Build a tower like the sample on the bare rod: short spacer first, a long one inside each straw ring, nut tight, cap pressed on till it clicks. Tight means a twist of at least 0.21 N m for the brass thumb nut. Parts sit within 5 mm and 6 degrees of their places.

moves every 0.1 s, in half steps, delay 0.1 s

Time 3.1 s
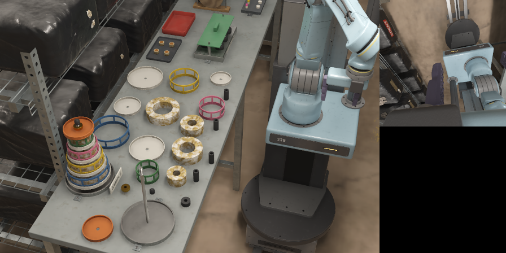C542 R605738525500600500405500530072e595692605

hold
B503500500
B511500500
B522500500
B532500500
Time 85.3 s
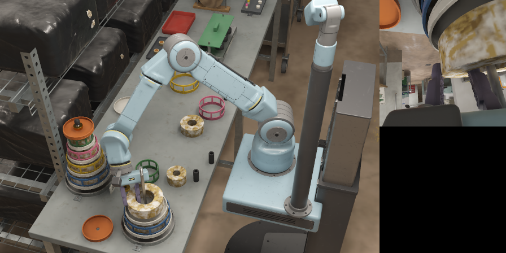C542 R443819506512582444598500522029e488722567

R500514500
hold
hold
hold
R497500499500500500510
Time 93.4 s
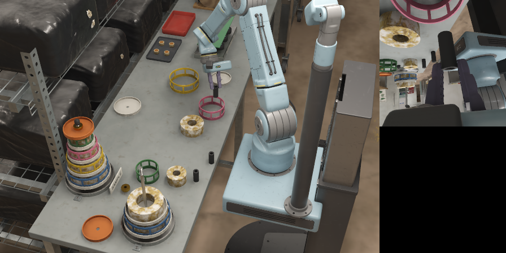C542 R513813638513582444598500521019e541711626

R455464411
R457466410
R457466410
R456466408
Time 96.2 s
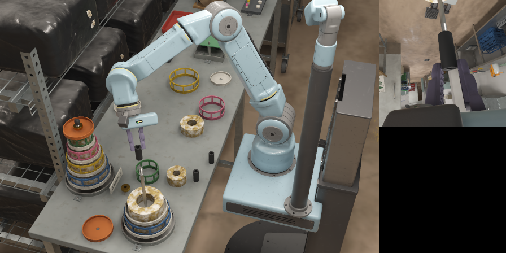C542 R453768515512582444598500522019e517700574

R498500501
hold
R502500492
R505502475
R507504467
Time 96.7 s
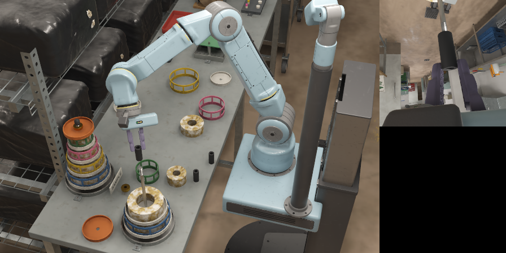C542 R454768514512582444598500522019e517700574

R506506469
R504508482
R501510493
R500512500502500499500
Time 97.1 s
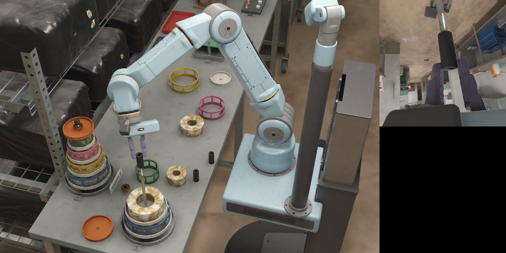C542 R455770508512582444598500522019e517701572

R501514502
R500522500
R500536500
R500550500
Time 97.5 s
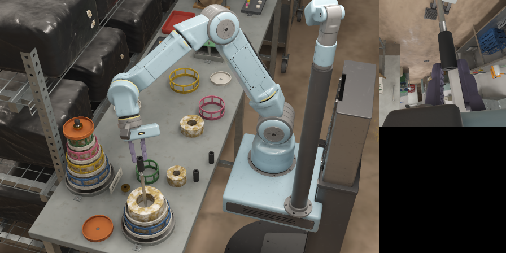C542 R455774508513582445598499522019e515701572

R500562500
R500570500
R500572500
R500574500
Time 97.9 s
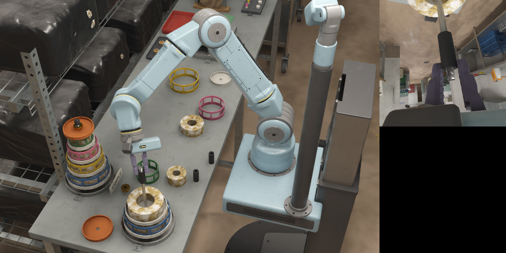C542 R455788508513582445598499522019e509705572

R500574500
R501574502
R501572502
R500566500
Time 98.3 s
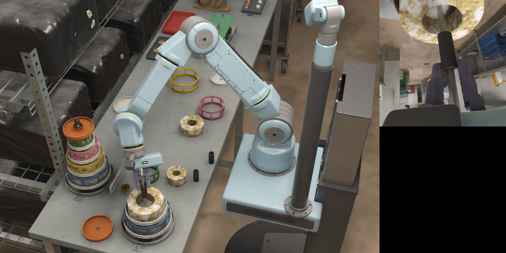C542 R455805508513582445598499522019e501711573

R500554500
R500540500
R500526500
R500514500
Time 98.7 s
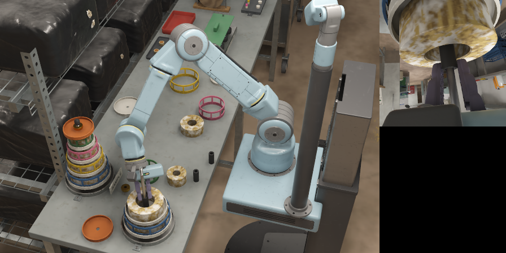C542 R455816508513582445598499522019e493717573

hold
hold
hold
R498500501500500500510
R497500499500500500507
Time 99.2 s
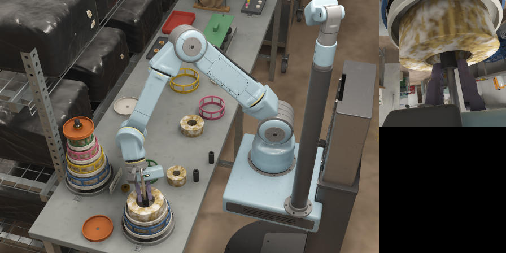C542 R455817508513582445598499522019e492718573

R497500499
hold
hold
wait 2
R495490521
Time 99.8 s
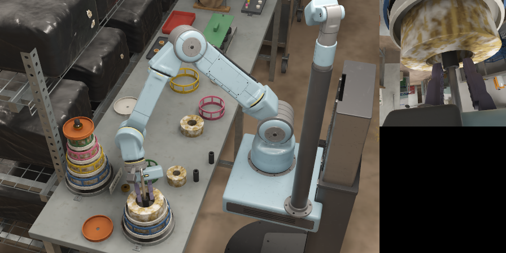C542 R454817508513582445598499522026e492718573

R491478543500500500488
R488468567501506502500
R489464585504514503500
R495464598505518502500
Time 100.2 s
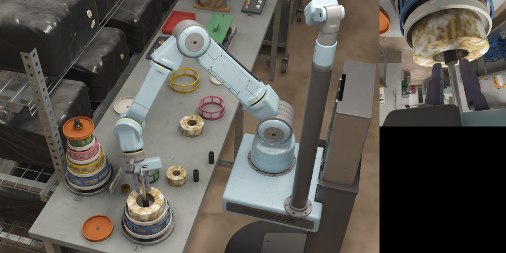C542 R452813517511583445598500520016e496715578

R502470601504518500500
R511478601504516500500
R519484603504518500500
R524488601504518500500e551478532
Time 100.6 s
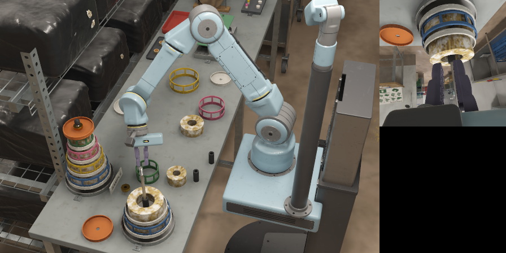C542 R453806542502585447600500505014e510706587

R528494600506518499500e548480531
R533500600506518499500
R534504598506518499500
R534506598506518499500
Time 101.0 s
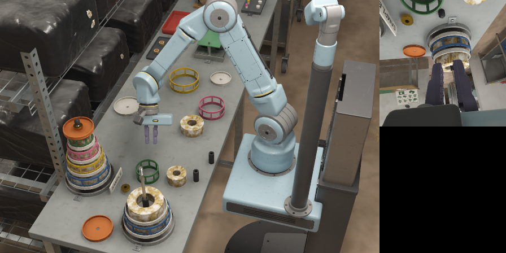C542 R459804561496587450600500493014e518703592

R536508598504516500500
R538512597504516500500
R537514600506518499500
R537516600505518497500
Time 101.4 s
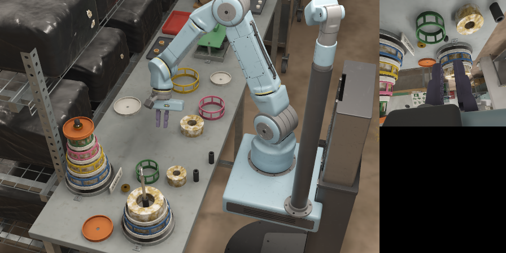C542 R467806583490588454598500479014e526701597

R538516597505518497500
R536518598506518499500
R536518598506518499500e519510540
R534520598505518497500
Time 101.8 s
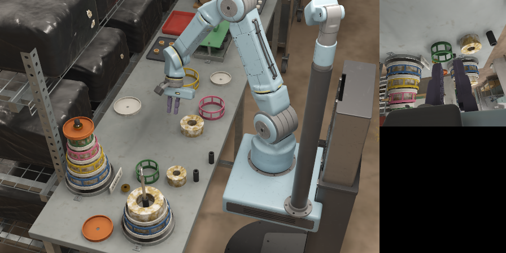C542 R476810605485590460594500466014e530702603

R535520599505518497500
R532522599504518498500
R530522599504518498500
R530524599505518497500
